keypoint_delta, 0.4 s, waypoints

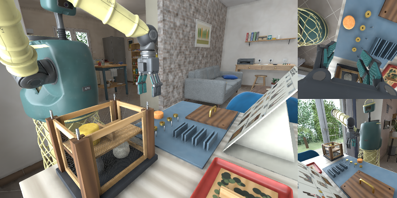R -4 155 622, 0 100 -1, 76 0 -65, 72. Base. Camera 328, -1 29 96, 100 3 0

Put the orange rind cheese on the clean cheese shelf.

R544594582502500501502500501 B500500500
